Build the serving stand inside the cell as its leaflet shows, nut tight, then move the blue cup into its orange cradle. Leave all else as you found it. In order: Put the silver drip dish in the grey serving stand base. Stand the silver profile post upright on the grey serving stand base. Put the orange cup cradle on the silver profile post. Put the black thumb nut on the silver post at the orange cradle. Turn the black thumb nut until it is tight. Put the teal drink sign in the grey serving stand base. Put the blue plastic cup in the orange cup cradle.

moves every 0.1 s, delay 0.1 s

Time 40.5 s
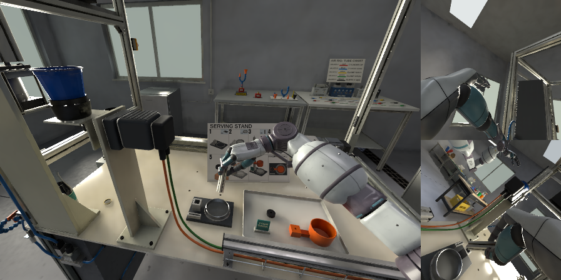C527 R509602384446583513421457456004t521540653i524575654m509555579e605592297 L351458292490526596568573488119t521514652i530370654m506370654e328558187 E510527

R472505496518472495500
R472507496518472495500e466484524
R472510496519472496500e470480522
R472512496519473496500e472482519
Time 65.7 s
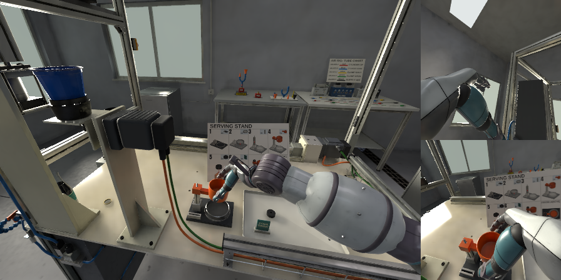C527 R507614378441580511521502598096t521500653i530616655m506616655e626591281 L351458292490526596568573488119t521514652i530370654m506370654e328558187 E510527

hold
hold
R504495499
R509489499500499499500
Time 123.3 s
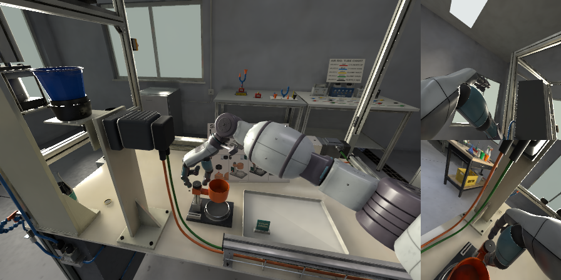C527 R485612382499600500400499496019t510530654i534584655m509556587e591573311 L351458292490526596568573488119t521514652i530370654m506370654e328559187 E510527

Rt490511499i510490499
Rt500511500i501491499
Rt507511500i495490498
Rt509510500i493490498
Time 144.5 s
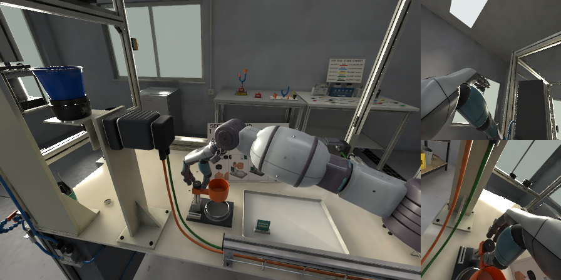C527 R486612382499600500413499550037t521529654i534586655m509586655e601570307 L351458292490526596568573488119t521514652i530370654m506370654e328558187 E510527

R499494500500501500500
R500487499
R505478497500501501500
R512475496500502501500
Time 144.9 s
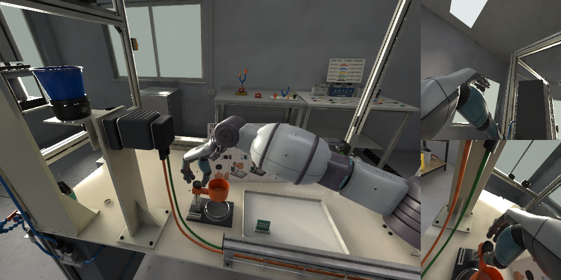C527 R486607382499600500414499551036t521529654i534586655m509586655e602568307 L351458292490526596568573488119t521514652i530370654m506370654e328558187 E510527

R526479493500504503500
R539487490499505505500e537501477
R550495486499506507500e546505468
R554498485500507508500e548508462
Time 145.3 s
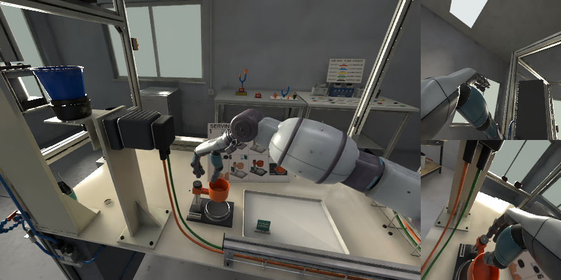C527 R500601378493600500418494557036t521529654i534586655m509586655e616567299 L351458292490526596568573488119t521514652i530370654m506370654e328558187 E510527

R556500485499507508500e548509457
R555501485499507507500e544508456
R553504485499506506500e540507456
R551511485499504506500e536508456
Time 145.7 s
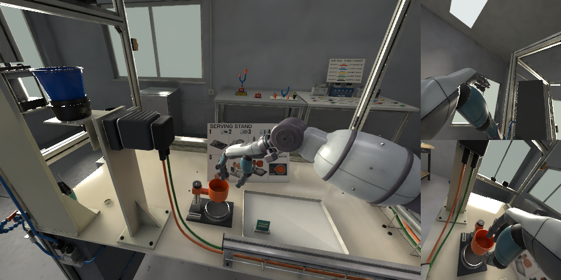C527 R522602372482598501425486564036t521529654i534586655m509586655e635571281 L351458292490526596568573488119t521514652i530370654m506370654e328559187 E510527

R547520486
R542529487499499502500
R535534488499497501500
R532534489500497501500
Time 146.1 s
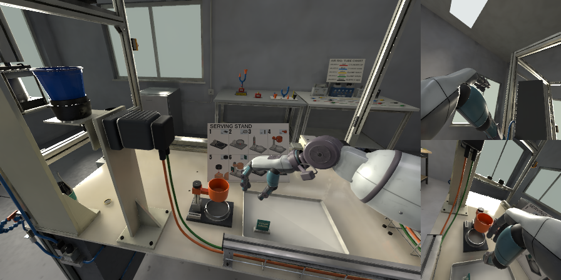C527 R540612366478598501425483564036t521529654i534586655m509586655e645575265 L351458292490526596568573488119t521514652i530370654m506370654e328558187 E510527

R524527491500497500500
R516518494
R507508498
R502504500
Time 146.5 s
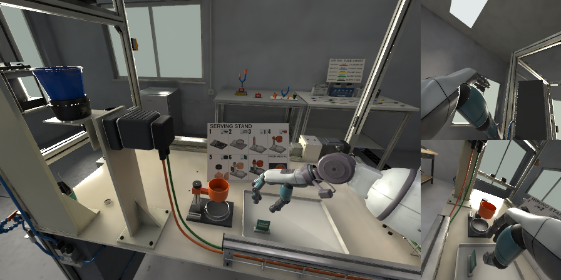C527 R547620363478597500424482562036t521529654i534586655m509586655e648579259 L351458292490526596568573488119t521514652i530370654m506370654e328558187 E510527

hold
hold
hold
Rt500496501i499506502m500496497
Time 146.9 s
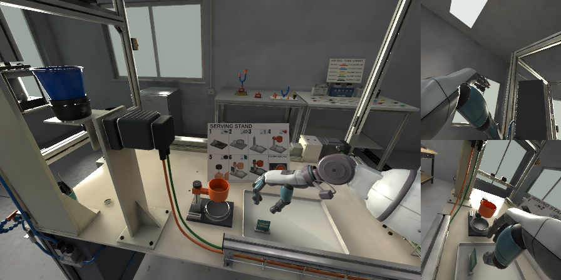C527 R547620363478598500424483562036t521529654i534586655m509586655e648579259 L351458292490526596568573488119t521514652i530370654m506370654e328558187 E510527

Rt500483502i496520503m499480483
Rt500468501i492533500m499471463
Rt500464498i492531497m500475453
Rt501474496i493522495m501491464
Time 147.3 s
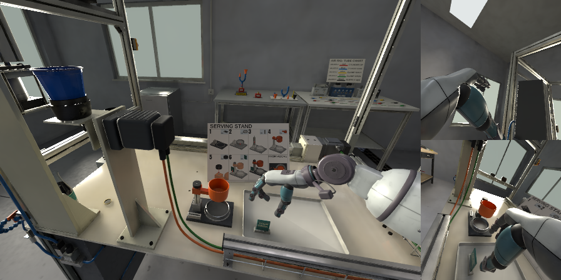C527 R547620363478598500424483562068t521499655i526619656m507556616e648579259 L351458292490526596568573488119t521514652i530370654m506370654e328558187 E510527

Ri495510497m501500479
Rt500495499m500500490
Rm500499495
Rt500501500i500499500
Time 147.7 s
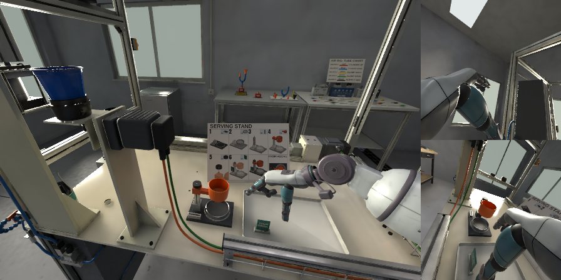C527 R547620363478598500424483562085t522486652i522629653m508555594e648578259 L351458292490526596568573488119t521514652i530370654m506370654e328558187 E510527

R500501499500497500500t500505501i500496501
R500503498500494500500t500508501i500493501
R500505496500490501500t500510501i500491501e497502504
R499507495500487501500t500510501i500490501
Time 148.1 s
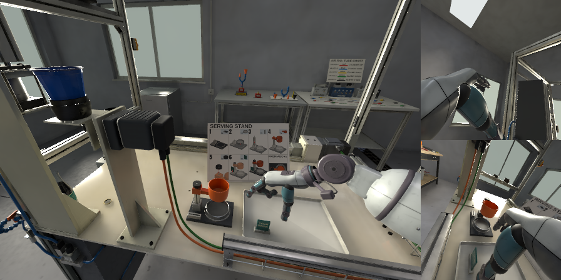C527 R547621362478598498419482556073t522495653i522621654m508554594e647579260 L351458292490526596568573488119t521514652i530370654m506370654e328558187 E510527

R499509494500484500500t500510500i500490500
R499510493500482500500t500511500i500490500
R500510493500482500500t500511500i500490500
R499511493499483500500t500511500i500490500
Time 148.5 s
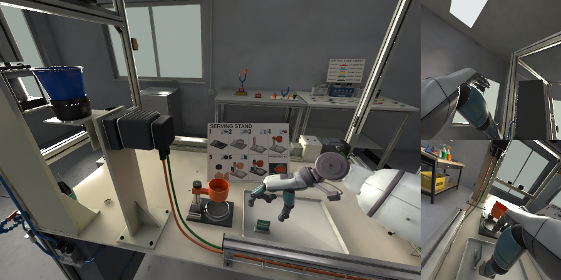C527 R547625359479597494408482534053t522508653i522608654m508554594e644583263 L351458292490526596568573488119t521514652i530370654m506370654e328558187 E510527

R499513494499486500500t500510500i500489500
R498514496500489500500t500508500i500495500e493504509
R497516497500494499500t500502500i500496500
R497516498500497499500t500502500
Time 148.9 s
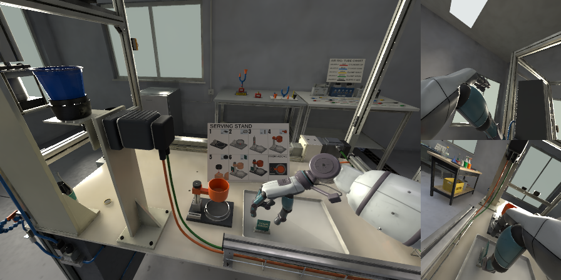C527 R547631357480597490403482519038t522518653i522599654m508554594e641585266 L351458292490526596568573488119t521514652i530370654m506370654e328558187 E510527

R497514498t500504500i500493500m500500498
R498509499t499500500i500499500m500500499
R499504499t500504500i500496500
Rt500499500i500502500m500500501
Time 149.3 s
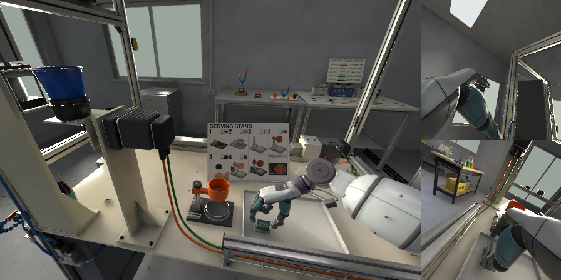C527 R546635356481598490403483518034t521520654i522595655m508554592e640587266 L351458292490526596568573488119t521514652i530370654m506370654e328558187 E510527

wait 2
Rt500504500i500496500
Rt500506500
Ri500496500
Rt499505500i500495500
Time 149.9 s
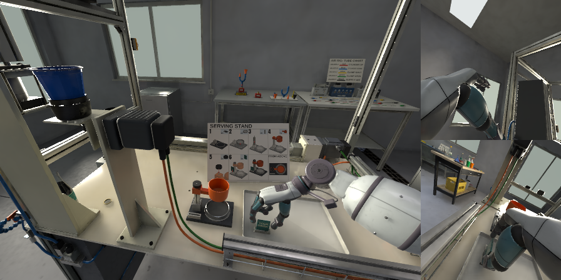C527 R546635356481598490403483518029t522524654i522592655m508554593e640587266 L351458292490526596568573488119t521514652i530370654m506370654e328558187 E510527

Rt499504500
Rt500504500i500495500
Rt500501500i500499500
Rt501506499i501495499m500500498
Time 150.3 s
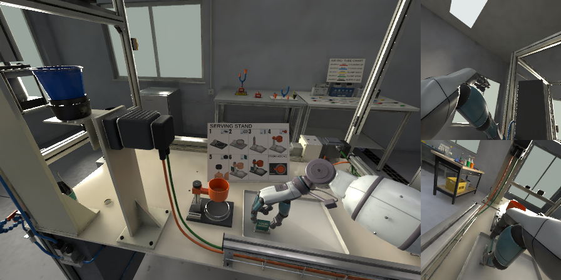C527 R546635356481598490403483518025t521526654i522589655m508554593e640587266 L351458292490526596568573488119t521514652i530370654m506370654e328558187 E510527

Rt501512497i501489498m500499496
Rt501515497i501486497
Rm500500496
Rt501514497i502486497m500500496
Rm500500496
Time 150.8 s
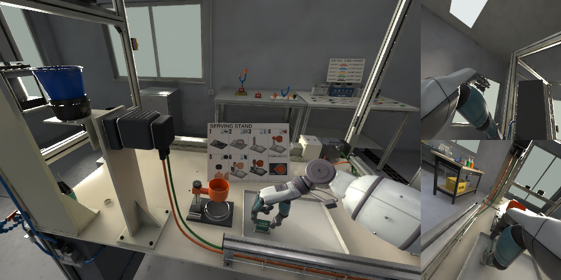C527 R546635356481598490403483518022t521528653i522588654m508554588e640587266 L351458292490526596568573488119t521514652i530370654m506370654e328558187 E510527

Rm500500496
Rm500500496
R500499500
R500496500m500500497
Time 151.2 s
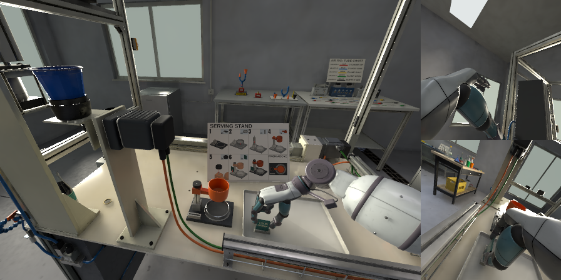C527 R546635356481598490403483518022t522528653i522588654m508554583e640587266 L351458292490526596568573488119t521514652i530370654m506370654e328558187 E510527

R500490500
R499483500m500501498
R495479500502500501500
R488479500505500502500m500502498
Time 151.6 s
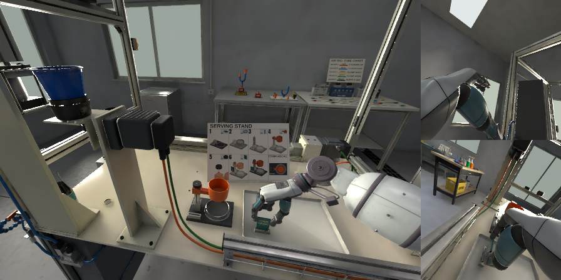C527 R545630356481598490403483518022t522528653i522588654m508555580e641585267 L351458292490526596568573488119t521514652i530370654m506370654e328558187 E510527

R479485499509500503500e502498498
R470491499514500504500e501503496
R462497500516500504500e497509498
R456500501514499504500e491513505
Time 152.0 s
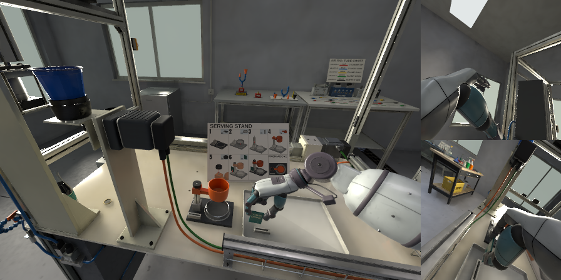C527 R535625357476597505404476515023t522528653i522588654m508556578e641586266 L351458292490526596568573488119t521514652i530370654m506370654e328558187 E510527

R450502504510499503500e484512515
R446502508e477510525
R444501511502500501500e471508531
R445502512e469507532
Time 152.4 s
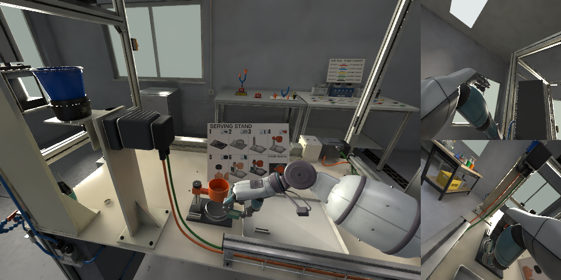C527 R514625360473595516405472511023t522528653i522588654m508556578e631590276 L351458292490526596568573488119t521514652i530370654m506370654e328558187 E510527

R449501511
R456500512
R463498514
R468499514
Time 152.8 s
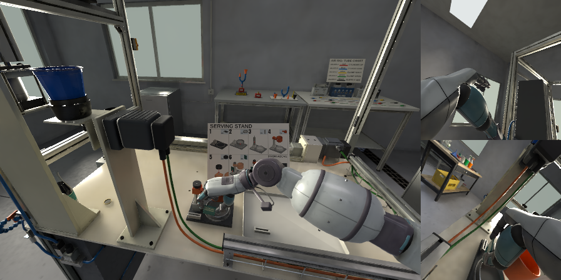C527 R494625365473595516405471511023t522528653i522588654m508556578e618592287 L351458292490526596568573488119t521514652i530370654m506370654e328558187 E510527

R474499511e480498517
R481499508
R490498505
R496500501
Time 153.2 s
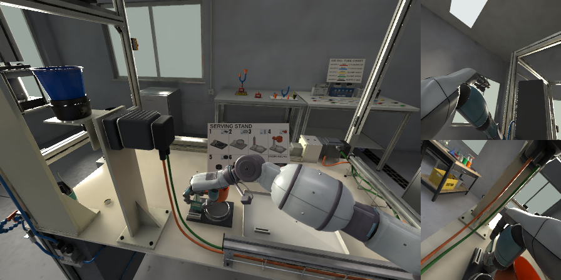C527 R484625369473595516405471511023t522528653i522588654m508556578e612592293 L351458292490526596568573488119t521514652i530370654m506370654e328558187 E510527

R500500500
hold
hold
R499501499
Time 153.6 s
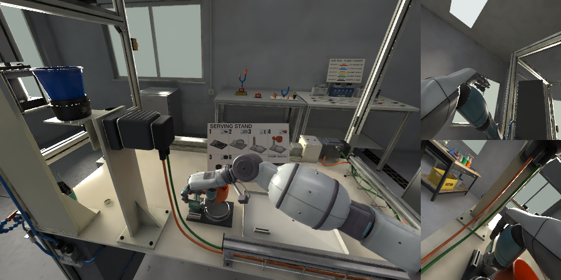C527 R484625369473595516405471511023t522528653i522588654m508556578e612592293 L351458292490526596568573488119t521514652i530370654m506370654e328558187 E510527

R498502498501500499500
R498503497
R498503497
R498505497500500499500
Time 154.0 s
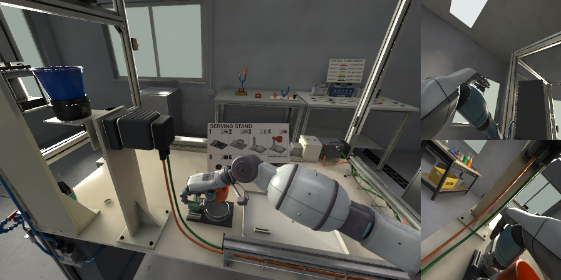C527 R483626368474595517405472510023t522528653i522588654m508556578e612592293 L351458292490526596568573488119t521514652i530370654m506370654e328558187 E510527

R499505497
R499505498
R500505499
R500504500
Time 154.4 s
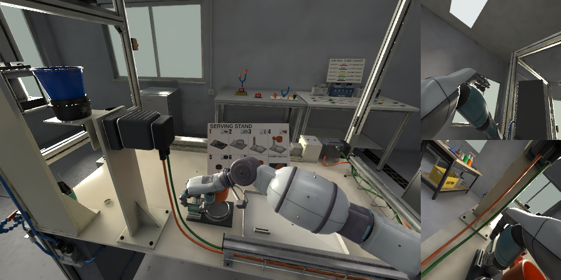C527 R483628367475595517404473510023t522528653i522588654m508556578e611593293 L351458292490526596568573488119t521514652i530370654m506370654e328558187 E510527

R500503500
R500502500
R500502500
hold
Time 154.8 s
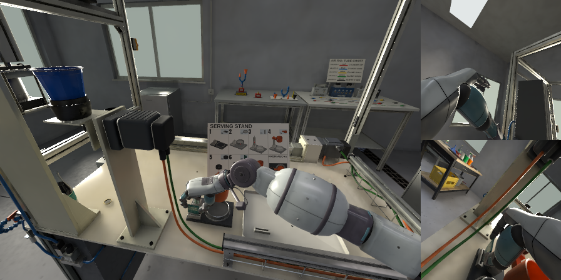C527 R483629367475595517404473510023t522528653i522588654m508556578e611594292 L351458292490526596568573488119t521514652i530370654m506370654e328558187 E510527

R500502500
hold
R500502500
R500500500
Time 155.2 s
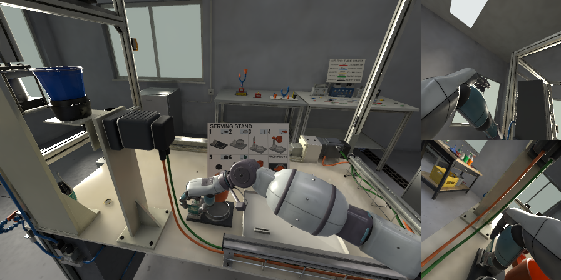C527 R483630367475595517404473510023t522528653i522588654m508556578e611594292 L351458292490526596568573488119t521514652i530370654m506370654e328558187 E510527

hold
hold
hold
hold
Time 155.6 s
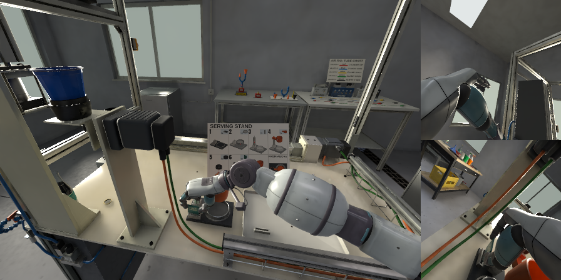C527 R483629367475595517404473510023t522528653i522588654m508556578e611594292 L351458292490526596568573488119t521514652i530370654m506370654e328558187 E510527

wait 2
R500500499499499500500
R500500498
R500501498
R500501498
R500501497
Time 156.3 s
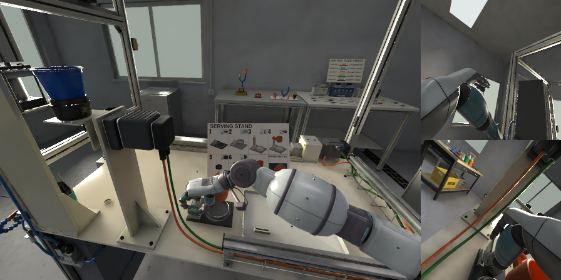C527 R483630367475595516404473510023t522528653i522588654m508556578e611594292 L351458292490526596568573488119t521514652i530370654m506370654e328558187 E510527

R500500498500500501500
R502501501500501501500
R503501503500502500500
R503501504500503498500
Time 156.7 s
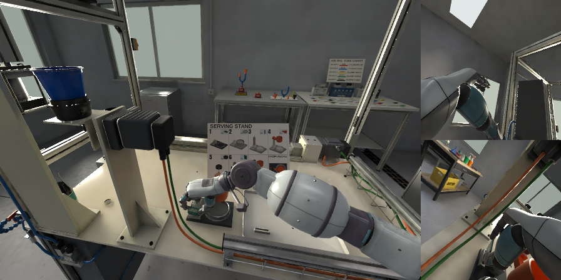C527 R483630367474595516405472511023t522528653i522588654m508556578e612595291 L351458292490526596568573488119t521514652i530370654m506370654e328558187 E510527

R502500504501503497500
R502499505502504497500
R500500505502504495500
R498500504501503492500t501512498
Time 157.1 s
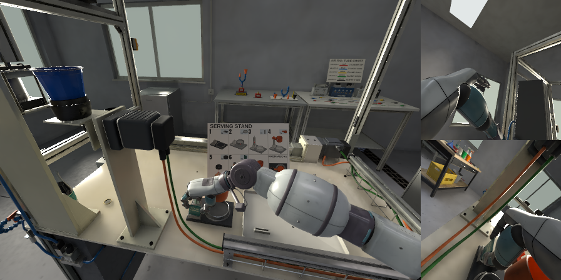C527 R484630369479596519404476515010t522537651i524578653m508556578e612592293 L351458292490526596568573488119t521514652i530370654m506370654e328558187 E510527

R495501503500502491500t500506500i500496500
R495502503499501493500t499492503i499508503m500498515
R497502501500500496500t499494503i499505503
Rt499499502i499502502
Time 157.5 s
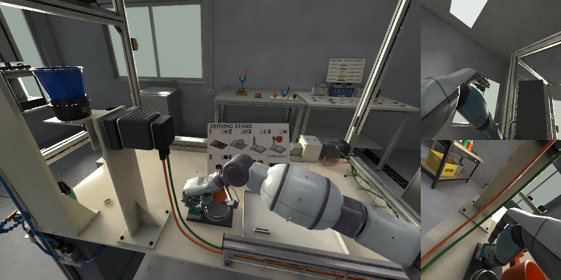C527 R483631370489598519403486518007t522539652i524578654m509554587e608589297 L351458292490526596568573488119t521514652i530370654m506370654e328558187 E510527

Rt500505500
R500500500t500507500i501495500
Rt500506500i501495500
Ri501495500
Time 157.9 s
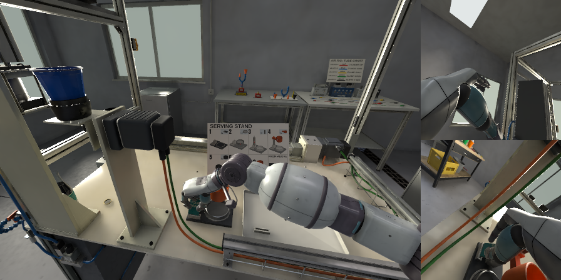C527 R483631370490598520402486517002t522543653i524576655m508554593e608589297 L351458292490526596568573488119t521514652i530370654m506370654e328558187 E510527

R500500500t499505500i500495500
Rt499505500i500495500
Rt500503500i500497500
Rt500493500i499504500
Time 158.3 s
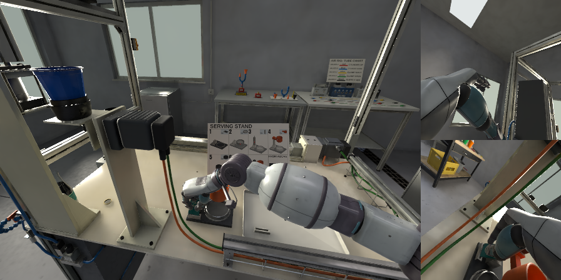C527 R483631370490598520402486517000t521549654i524570655m508554593e608589297 L351458292490526596568573488119t521514652i530370654m506370654e328558187 E510527

R500500500501500499500t500489500i499509500
R500501500502500498500t500487500i499511500
R499501501503500497500t500488500i498511500
R499501501503501496500t500488500i498511500
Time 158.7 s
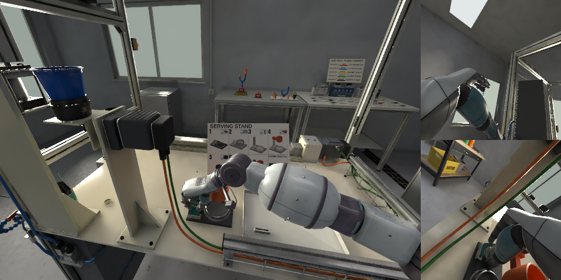C527 R483631370492597521402488517009t521537654i523579655m508554593e608588297 L351458292490526596568573488119t521514652i530370654m506370654e328558187 E510527

R499500501504501496500t500488500i498511500
R498501500504500496500t500489500i499511500
R498501500504500496500t500491500i499509500
R499501500504501496500
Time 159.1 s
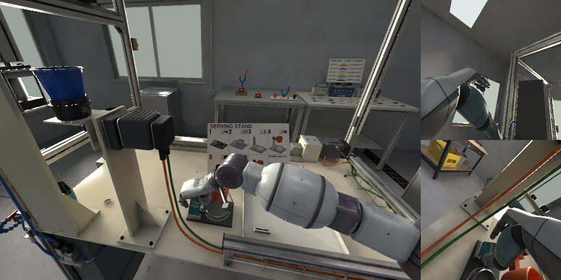C527 R483631370497596527402492517030t521523654i522593655m508554593e607587298 L351458292490526596568573488119t521514652i530370654m506370654e328558187 E510527

R499501501504501496500
R499502501504500496500
R498501501504500496500
R499501501503500496500
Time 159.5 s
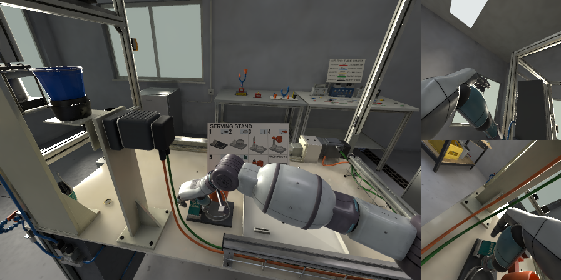C527 R483632371503595532402497518036t521519654i521597655m508554593e606586299 L351458292490526596568573488119t521514652i530370654m506370654e328558187 E510527

R499502501502500497500
R500503502
R500503503501500499500
R501503504i500500499
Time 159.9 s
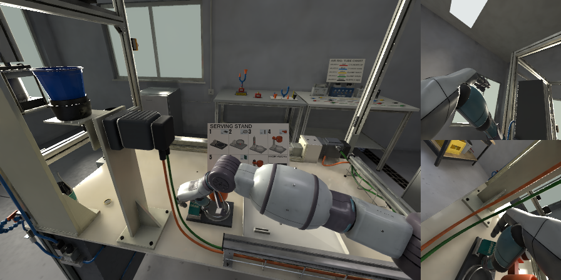C527 R483633372506594535402500518036t521519654i521597655m508554593e605586300 L351458292490526596568573488119t521514652i530370654m506370654e328558187 E510527

R501503505
R501503504
R501502504
R501502503
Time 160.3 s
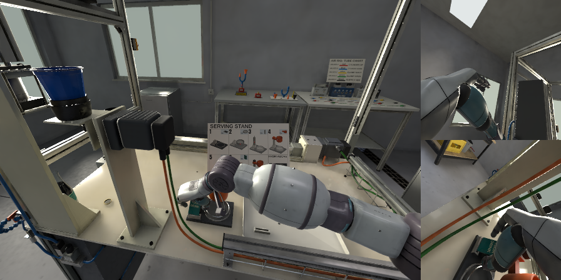C527 R483634374506593535402500518036t521519654i521597654m508554593e605586300 L351458292490526596568573488119t521514652i530370654m506370654e328558187 E510527

R500502502
R500501501
hold
hold
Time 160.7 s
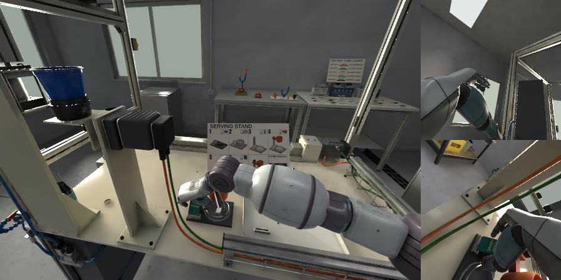C527 R483635375507593535402500518036t521519654i521597654m508554593e604586300 L351458292490526596568573488119t521514652i530370654m506370654e328558187 E510527

Rt500501500
Rt500504500i500497501
Rt500505500i500496501
Rt500505500i500495500
Rt500505500i500494500
Rt500504500i501494500
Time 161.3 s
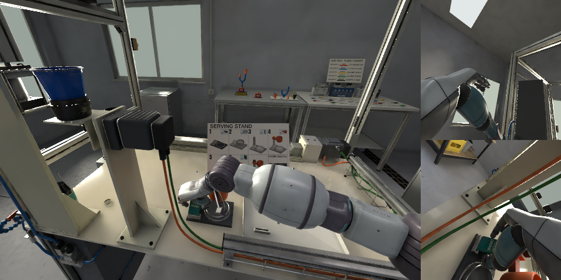C527 R483635375506593535402500518029t521524654i522593655m508554593e604586300 L351458292490526596568573488119t521514652i530370654m506370654e328558187 E510527

Rt500504500i501494500
Rt500505500i500499500
Rt500502499i500497499
Rt501505499i501493499m500500497
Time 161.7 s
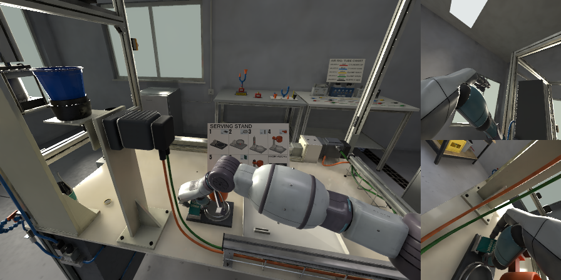C527 R483635375506593535402500518024t521527654i522589655m508554593e604586300 L351458292490526596568573488119t521514652i530370654m506370654e328558187 E510527

Ri501492499m500499496
Rt501506499m500499496
Rm500500496
Rm500500496
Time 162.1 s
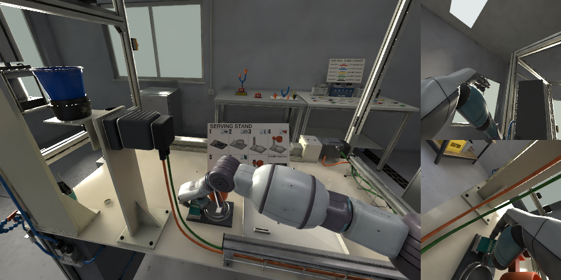C527 R483635375506593535402500518023t521527653i522587655m509553589e604586300 L351458292490526596568573488119t521514652i530370654m506370654e328558187 E510527

Rm500500496
Rm500500496
hold
R501500500m500501497
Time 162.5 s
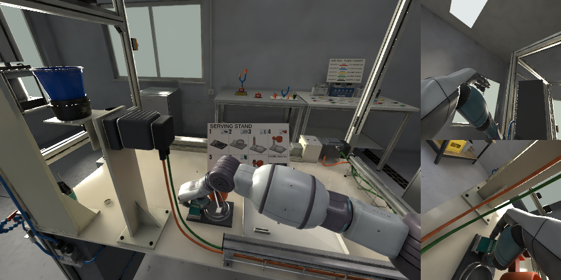C527 R483635375506593535402500518023t521527653i522588655m509554584e604586300 L351458292490526596568573488119t521514652i530370654m506370654e328558187 E510527

hold
R501500499501500499500
R500500498502500499500
R499500498503500499500
